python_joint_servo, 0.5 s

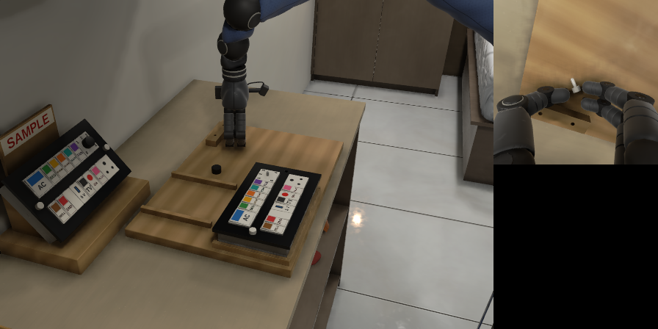R joints 120 35 -125 93 -72 23 45, 835 -273 28, -1 0 -100, -16 99 0, 18, tips 0 -21 159, 15 19 160, -15 20 160. Torso joints 466. Base. Camera 587 876 697, 16 -83 -54, -98 -18 -1
arm.servo_j([2.087, 0.602, -2.176, 1.622, -1.264, 0.402, 0.793])
arm.gripper.move(0.018)
arm.move_thumb(0.000, -0.021, 0.159)
arm.move_index(0.015, 0.019, 0.160)
arm.move_middle(-0.015, 0.020, 0.160)
torso.move(0.466)
base.move(0.000, 0.000, 0.000)

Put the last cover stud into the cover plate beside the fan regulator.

arm.servo_j([2.085, 0.604, -2.175, 1.624, -1.262, 0.399, 0.794])
arm.gripper.move(0.008)
arm.move_thumb(0.000, -0.016, 0.159)
arm.move_index(0.015, 0.015, 0.160)
arm.move_middle(-0.015, 0.015, 0.160)
